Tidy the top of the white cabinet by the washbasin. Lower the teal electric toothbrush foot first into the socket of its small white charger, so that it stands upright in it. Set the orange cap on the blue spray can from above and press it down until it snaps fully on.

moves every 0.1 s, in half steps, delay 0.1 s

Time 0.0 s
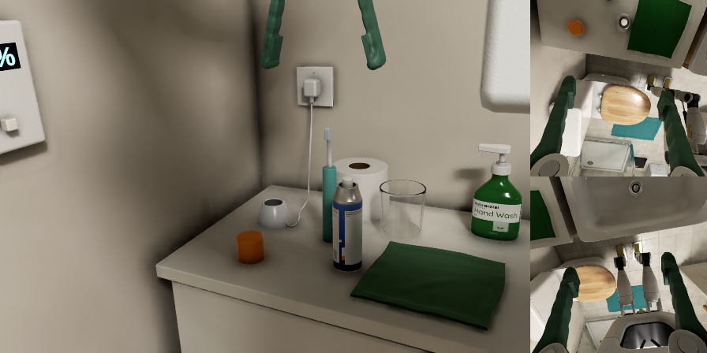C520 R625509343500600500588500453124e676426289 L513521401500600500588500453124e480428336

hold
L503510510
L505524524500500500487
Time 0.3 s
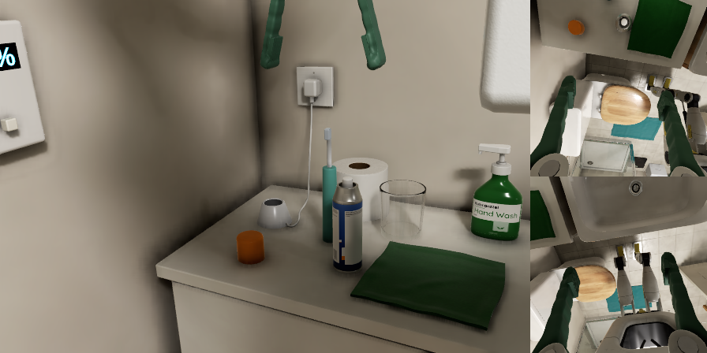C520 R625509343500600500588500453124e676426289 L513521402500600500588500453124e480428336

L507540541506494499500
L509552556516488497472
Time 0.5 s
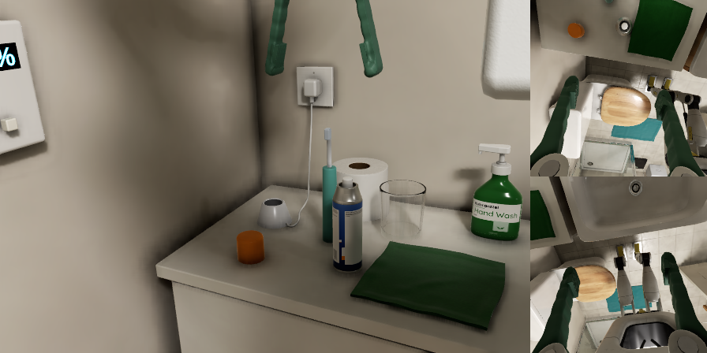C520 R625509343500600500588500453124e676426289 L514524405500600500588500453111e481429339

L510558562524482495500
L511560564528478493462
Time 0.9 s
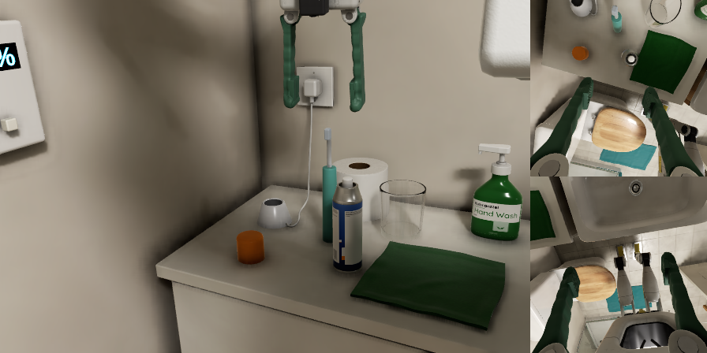C520 R625509343500600500588500453124e676426289 L516536418502599517594503466069e476438345

L511560564531476490500
L511558564530478488500
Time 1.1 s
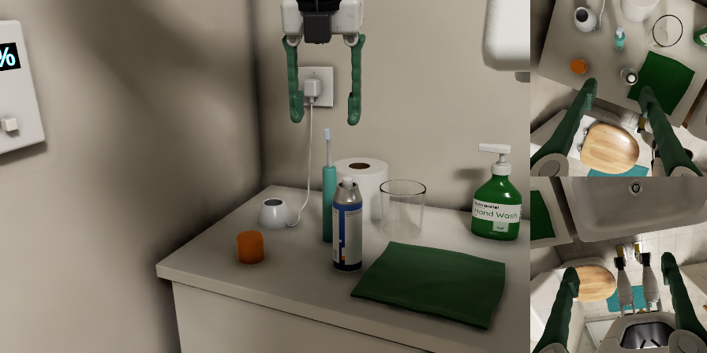C520 R625509343500600500588500453124e676426289 L517543425504596528597503475065e472444347

L511552555523484489500
L507542541514490493500
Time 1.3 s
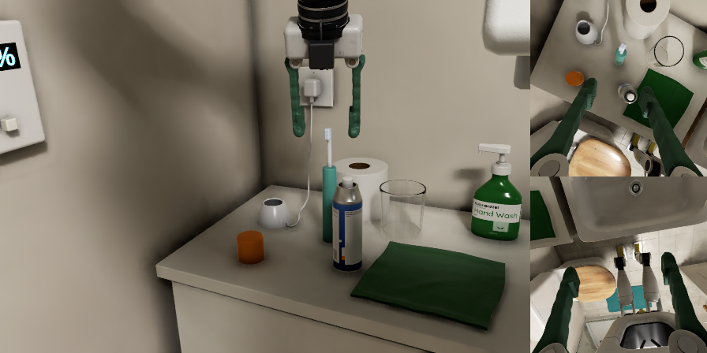C520 R625509343500600500588500453124e676426289 L518549432506593537598501483065e470449349

L503526525
L503510510
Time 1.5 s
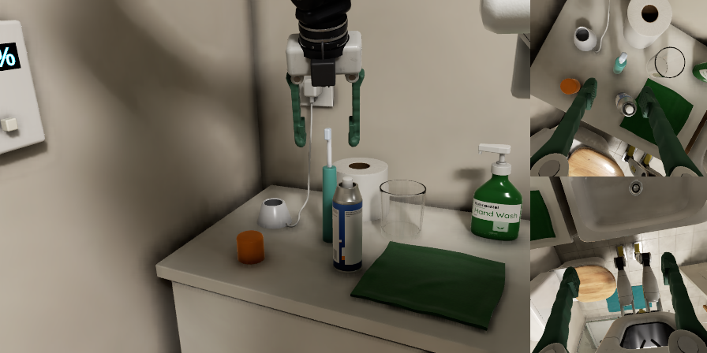C520 R625509343500600500588500453124e676426289 L519553436506591541599500486065e469453352

hold
hold
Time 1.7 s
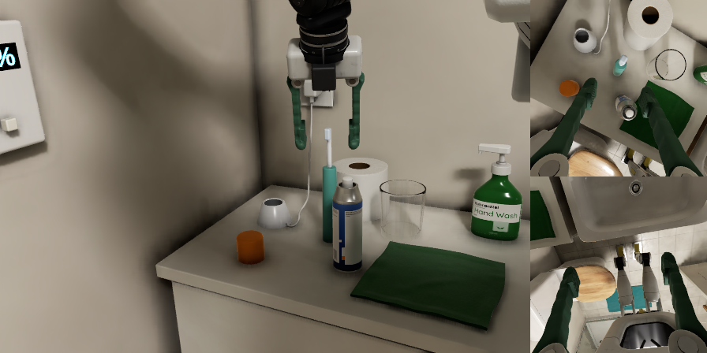C520 R625509343500600500588500453124e676426289 L519554436506591541599500486065e469454353

L500502500
L503518510
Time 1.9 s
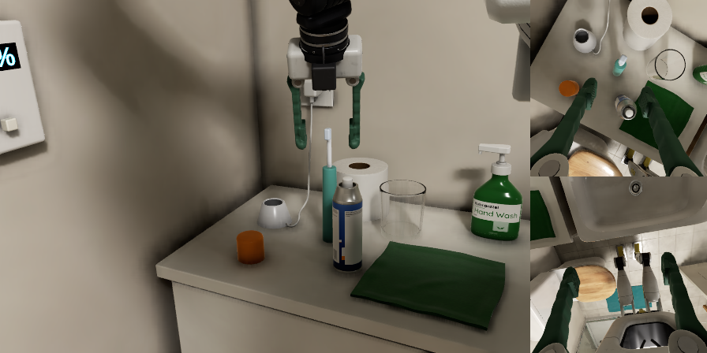C520 R625509343500600500588500453124e676426289 L519554436506591541599500486065e469454353

L504534522502500499495
L506552535
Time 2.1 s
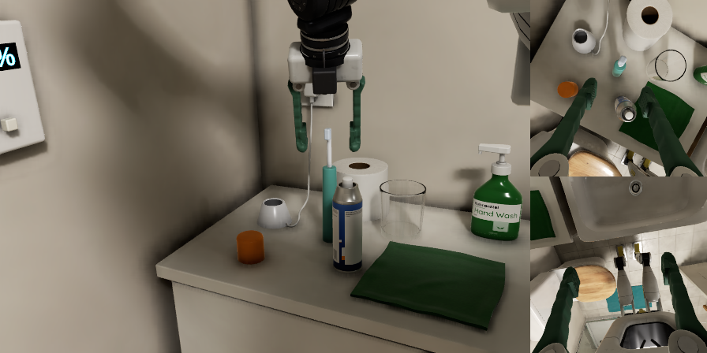C520 R625509343500600500588500453124e676426289 L519556437506591541599500486065e470455354

L508566543500500500485
L507572546
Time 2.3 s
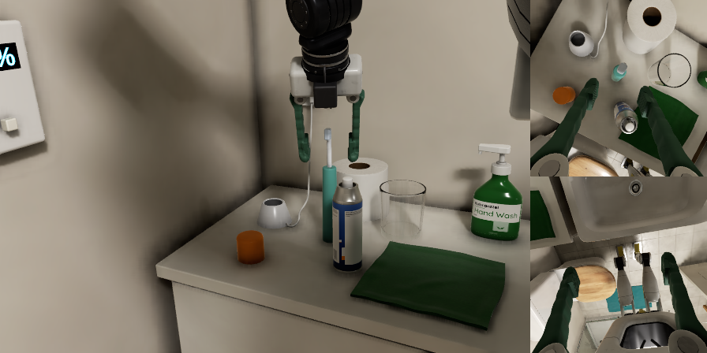C520 R625509343500600500588500453124e676426289 L520562442506591542599500486057e472457357

L508570545502500499494
L507558537
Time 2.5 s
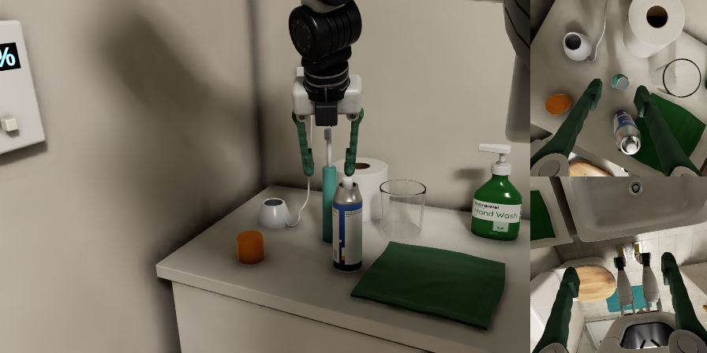C520 R625509343500600500588500453124e676426289 L520570446506591541599500486048e476460362

L504542527
L503520514
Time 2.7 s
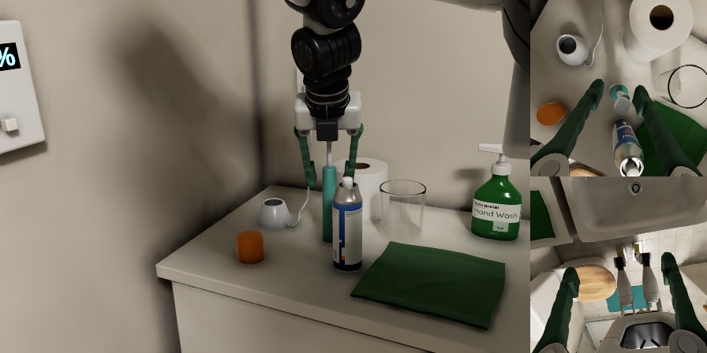C520 R625509343500600500588500453124e676426289 L521576450506591542599500486046e479463367

L501506502
hold
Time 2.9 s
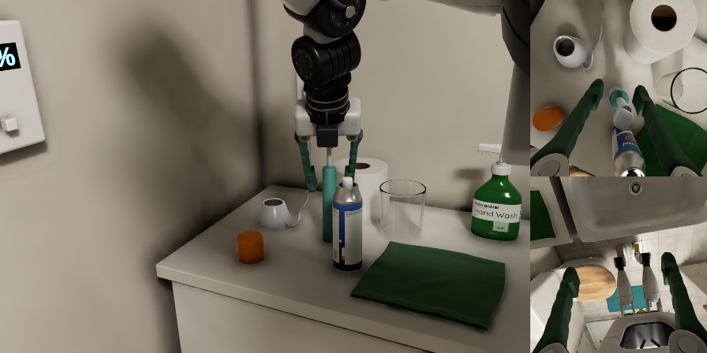C520 R625509343500600500588500453124e676426289 L521578451506591542599500486046e481464368

L500500500500500500460
L500500500500500500460
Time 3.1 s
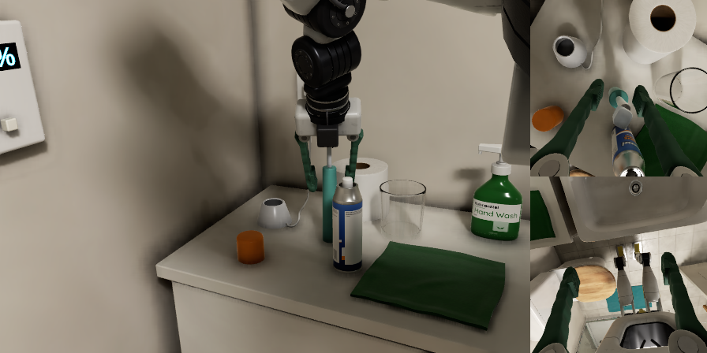C520 R625509343500600500588500453124e676426289 L521578451506590542599500486046e481464368

L500500500500500500460
L500500500500500500460
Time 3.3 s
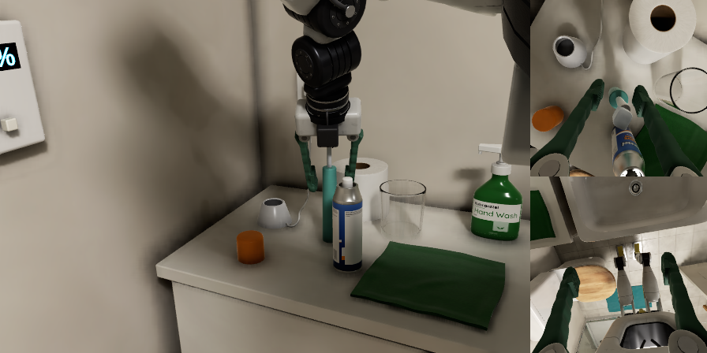C520 R625509343500600500588500453124e676426289 L521578451506591542599500486040e481464368

L500500500500500500465
hold
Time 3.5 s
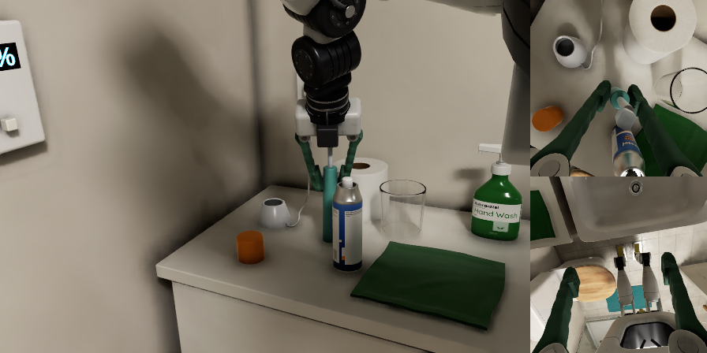C520 R625509343500600500588500453124e676426289 L521578451506591542599500486024e481464368

hold
hold
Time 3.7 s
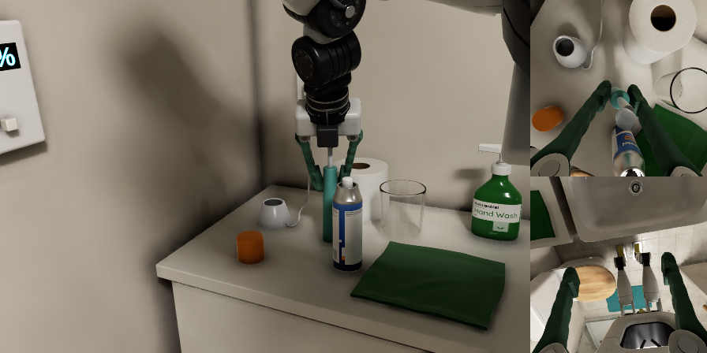C520 R625509343500600500588500453124e676426289 L521578451506591542599500486024e481464368

L497482504e502486495
L491462509
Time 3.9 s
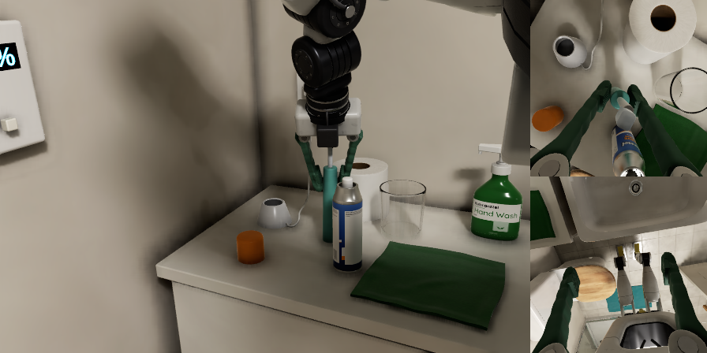C520 R625509343500600500588500453124e676426289 L521578451506591542599500486024e481464368

L475446526
L456444542
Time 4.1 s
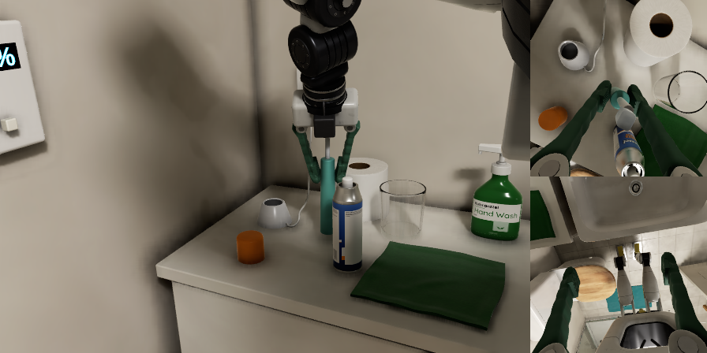C520 R625509343500600500588500453124e676426289 L520573453507591542599500486024e480462367

L439456557
L430472565
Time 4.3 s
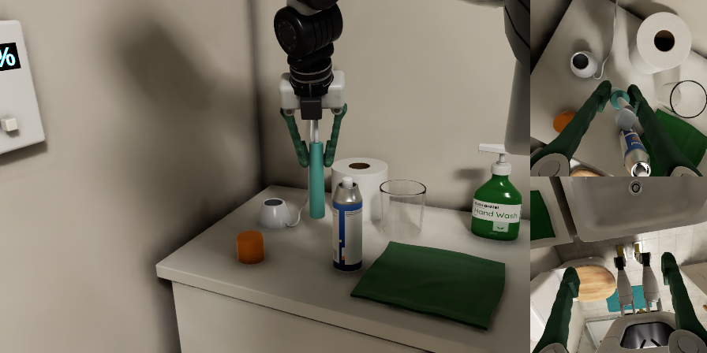C520 R625509343500600500588500453124e676426289 L514567458507591542599499486024e480461366

L427482569
L431488565
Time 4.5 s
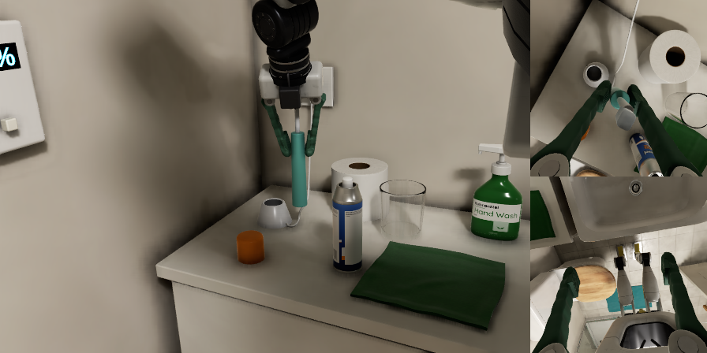C520 R625509343500600500588500453124e676426289 L506564465507591541599499486024e481461367

L449498550
L467508532
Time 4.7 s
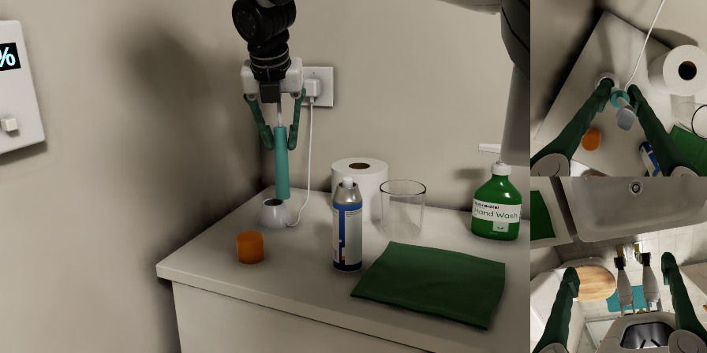C520 R625509343500600500588500453124e676426289 L499563471507591541599499486024e482463369

L483508515
hold
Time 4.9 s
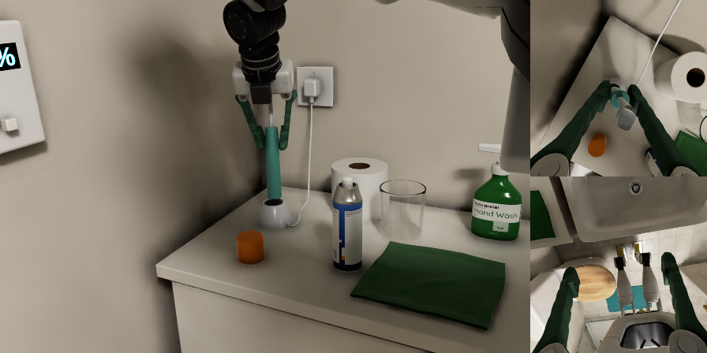C520 R625509343500600500588500453124e676426289 L496565474506591541599500486024e484465371

hold
hold
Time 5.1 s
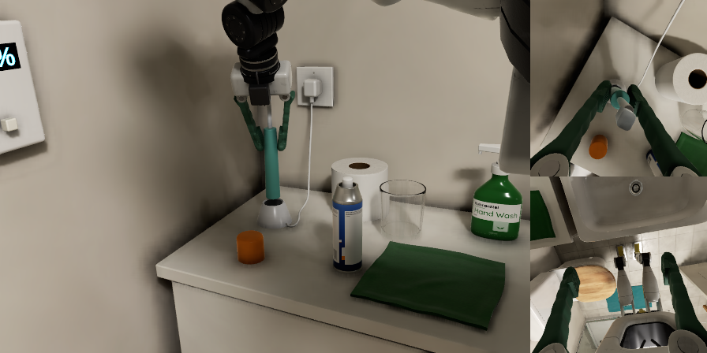C520 R625509343500600500588500453124e676426289 L496565474506591542599500486024e484465371

L500514500
L499530503
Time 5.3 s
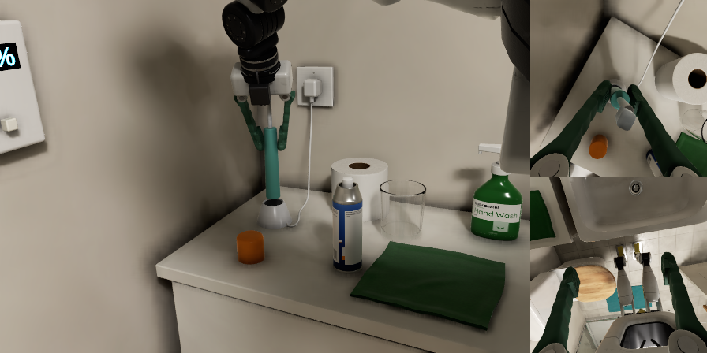C520 R625509343500600500588500453124e676426289 L496565474506590542599500486024e484465371

L499538503
L500536500
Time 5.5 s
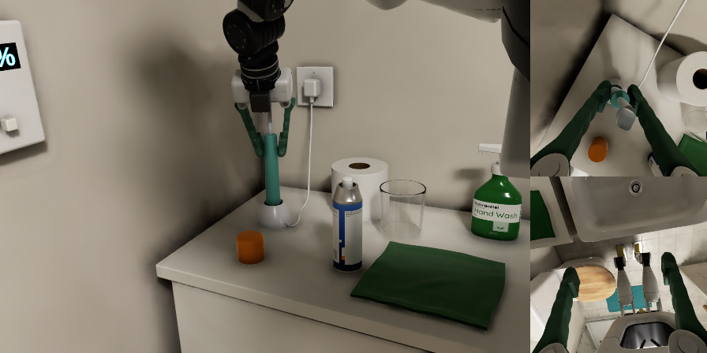C520 R625509343500600500588500453124e676426289 L496569475506591542599500486024e484467372

L501530497
L501522497
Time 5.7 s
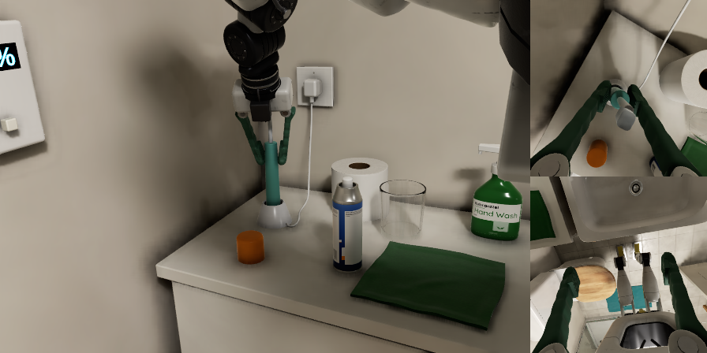C520 R625509343500600500588500453124e676426289 L496573475506591542599500486024e485469373

L500510500
L500504500
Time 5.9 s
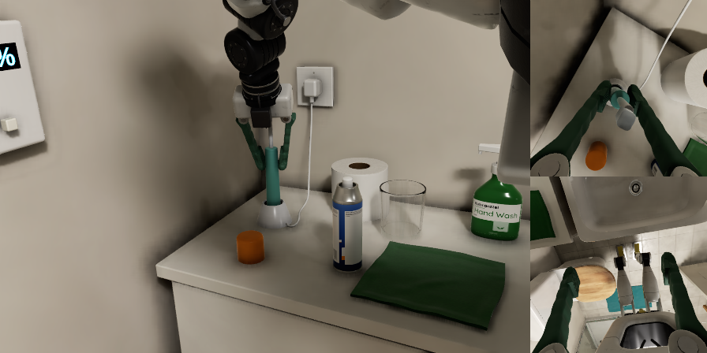C520 R625509343500600500588500453124e676426289 L496575475506591542599500486024e484470373

hold
hold
L500502500500500500524
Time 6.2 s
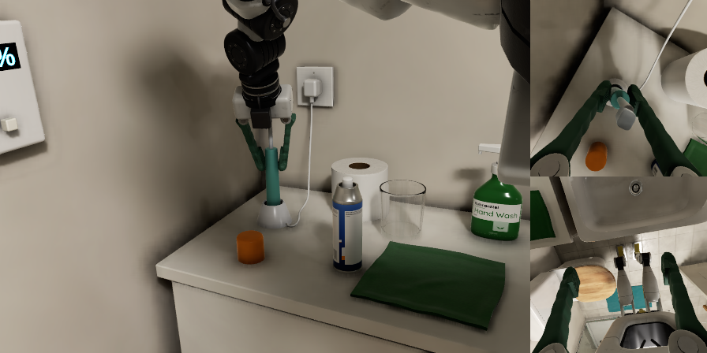C520 R625509343500600500588500453124e676426289 L496575475506590542599500486024e484471373

hold
hold
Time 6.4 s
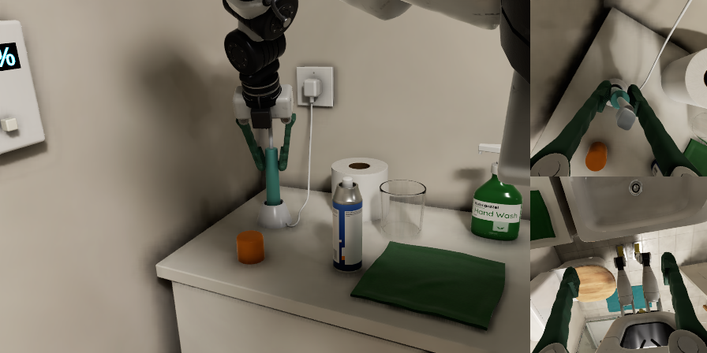C520 R625509343500600500588500453124e676426289 L496575475506590542599500486025e484471373

hold
hold
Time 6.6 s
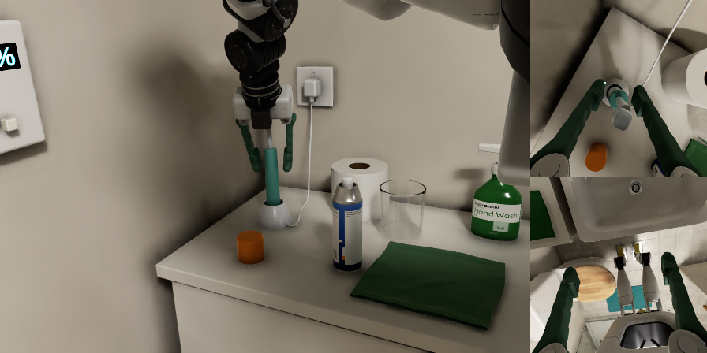C520 R625509343500600500588500453124e676426289 L496575475506591542599500486047e485471373

hold
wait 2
L495502480496502502500
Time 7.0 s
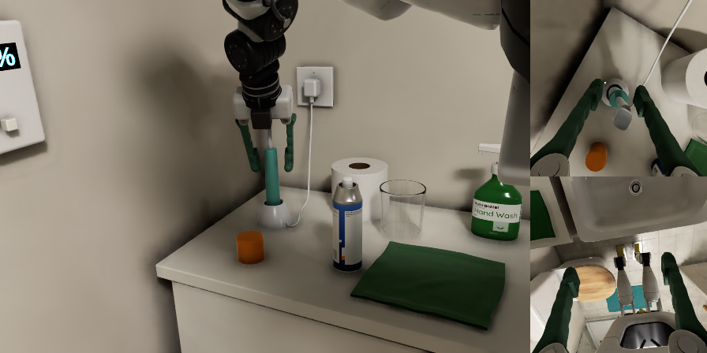C520 R625509343500600500588500453124e676426289 L496575475506591542599500486048e485471373

L488506457492502502508
L479510430487500502500e470482475
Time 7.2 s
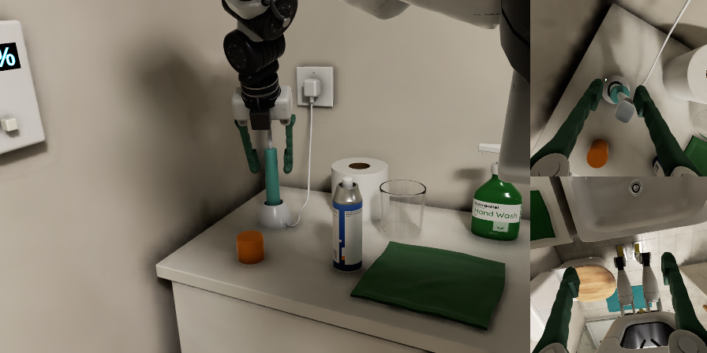C520 R625509343500600500588500453124e676426289 L495575472506591540599500485048e484470373

L472514407483498502518e465478468
L470514397481500502500e457482463
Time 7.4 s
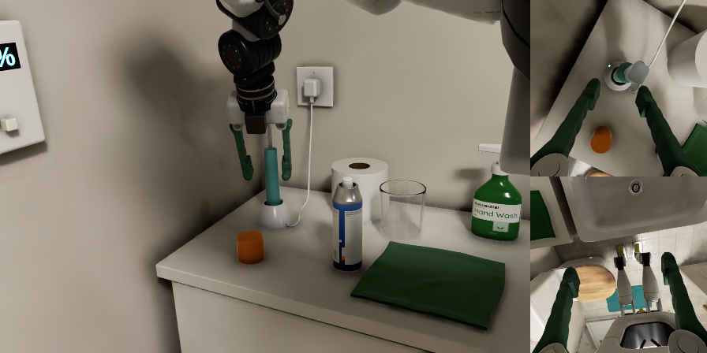C520 R625509343500600500588500453124e676426289 L493577463505593536599500485058e480469370

L471516394479500503507
L470522397478500504500
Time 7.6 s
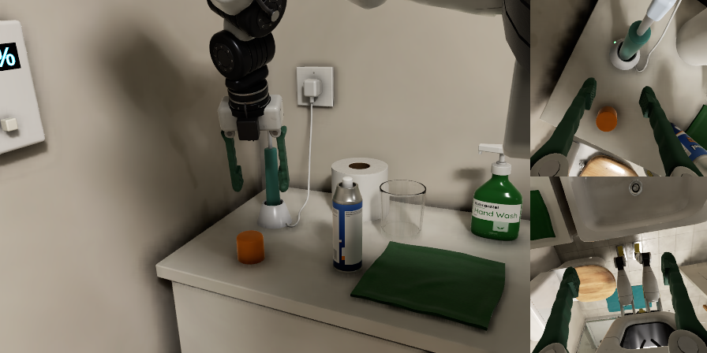C520 R625509343500600500588500453124e676426289 L490578452504595530599500485069e475467365

L471530405479500503500
L479538434486500503500
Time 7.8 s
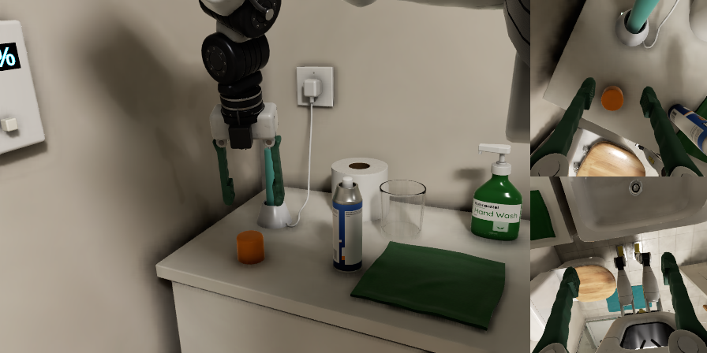C520 R625509343500600500588500453124e676425289 L487581441503597523599500485070e471466361

L488540466492500502500
L496526487
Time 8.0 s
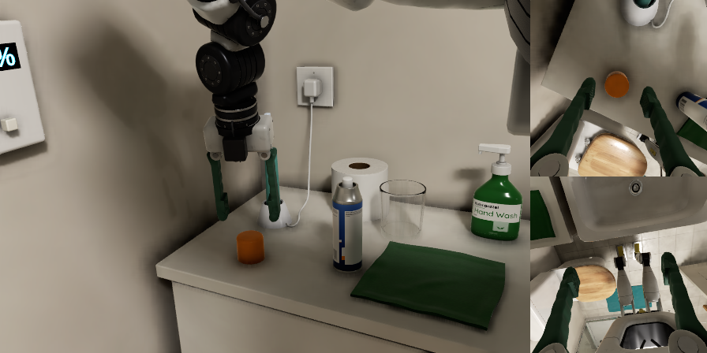C520 R625509343500600500588500453124e676425289 L485585435503598519599500485070e468467359

hold
hold
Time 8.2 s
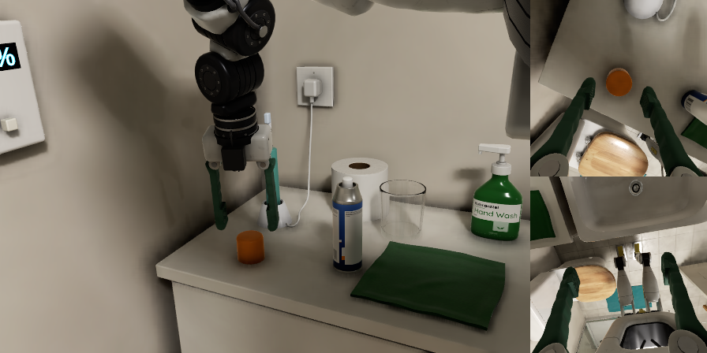C520 R625509343500600500588500453124e676425289 L485587434502598518599500485070e468469359

L500498500
L500502500
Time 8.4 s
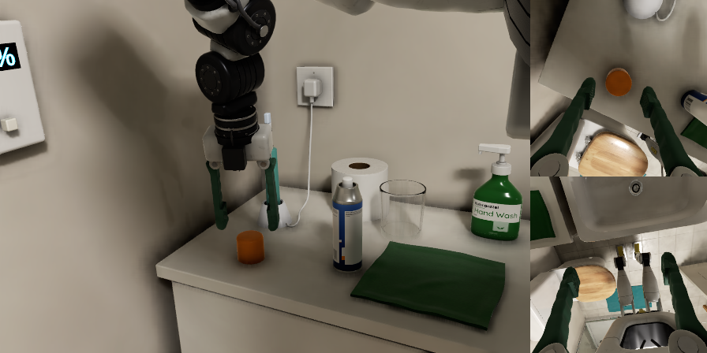C520 R625509343500600500588500453124e676425289 L485587434502598518599500485070e468469359

L499514503
L501530506500500500495
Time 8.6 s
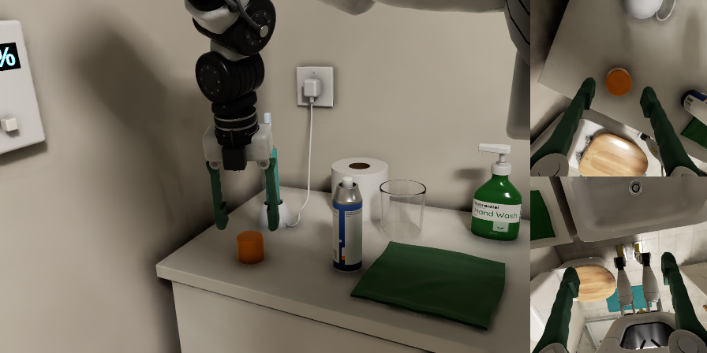C520 R625509343500600500588500453124e676425289 L485587434502598518599500485070e468469360

L501544506
L502550508500500500492
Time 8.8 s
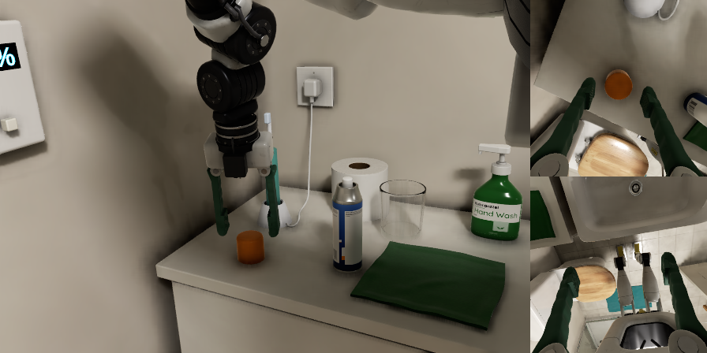C520 R625509343500600500588500453124e676425289 L485591435502598518599500485070e469470361

L502546508
L502536508500500500500
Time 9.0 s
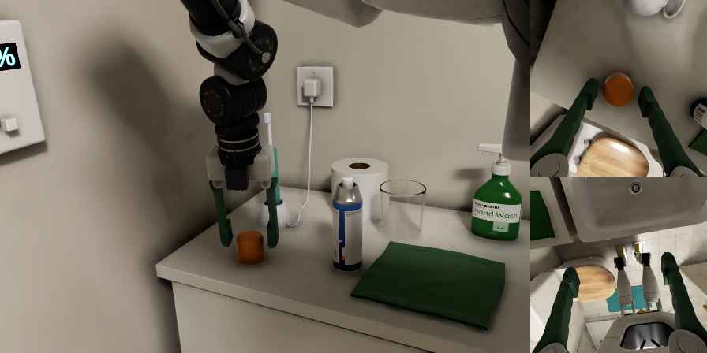C520 R625509343500600500588500453124e676425289 L485597436502598517599500485062e470473363

L502520504
hold
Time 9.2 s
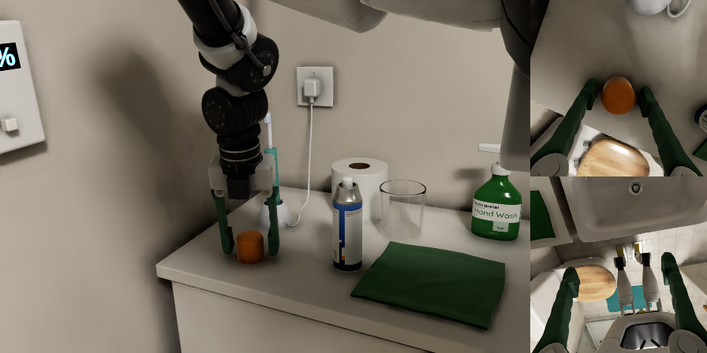C520 R625509343500600500588500453124e676425289 L485600437502599517599500485062e472475366

hold
L499498498500500500460
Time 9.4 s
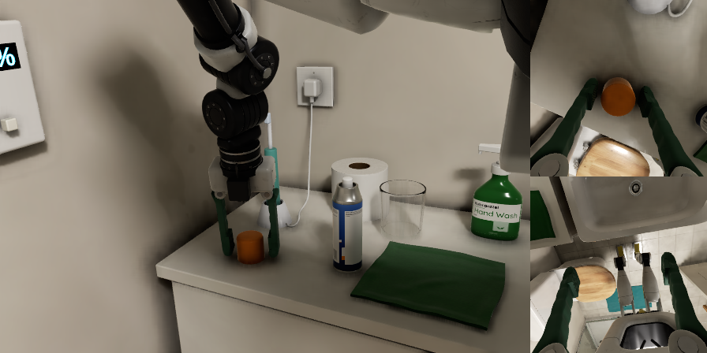C520 R625509343500600500588500453124e676425289 L486600437502599517599500485062e472476366

L500500500500500500460
L500500500500500500460
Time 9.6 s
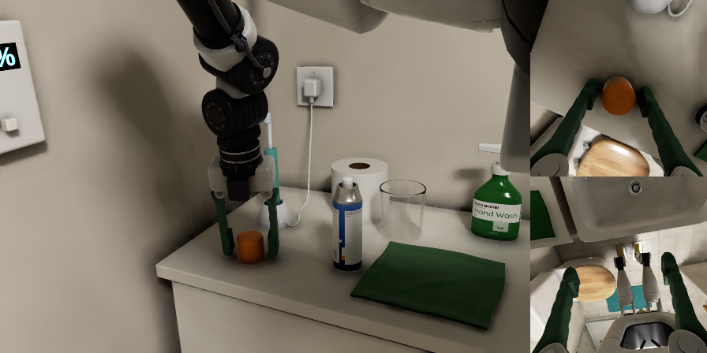C520 R625509343500600500588500453124e676425289 L485600436502599517599500485057e472475366

L498500501500500500460
L500500500500500500490
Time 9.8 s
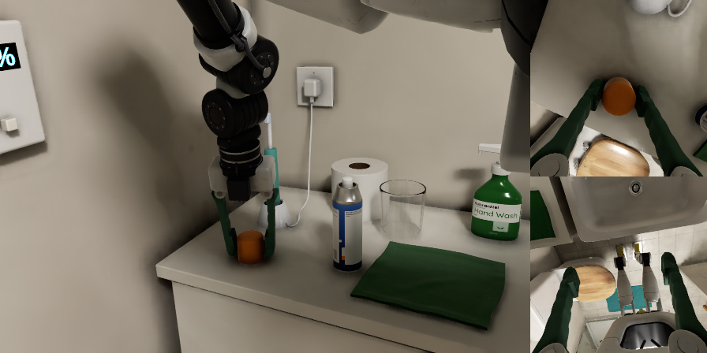C520 R625509343500600500588500453124e676425289 L486600437502599517599500485046e472475366

L500500500500500500490
L500500500500500500490
